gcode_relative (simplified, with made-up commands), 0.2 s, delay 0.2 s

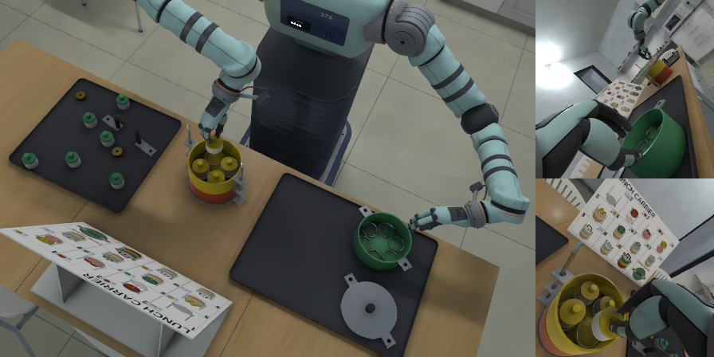R 537 -91 157, -1 0 -100, 94 -34 -1, 3, tips 13 28 105, 14 50 105, 5 38 53. L 507 442 91, 27 -43 -86, -46 73 -51, 27, tips 13 -20 104, 18 -59 105, 4 -59 105. Base. Camera 1118 222 1125, -48 -13 -87, -40 91 8

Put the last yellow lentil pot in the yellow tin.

T1 G91 G1 X-0.4 Y-0.3 Z-13.8 A-0.6 B-0.8 C0.0 S0.5
T2 G91 G1 X0.0 Y0.0 Z0.0 A0.0 B0.0 C0.0 S26.7
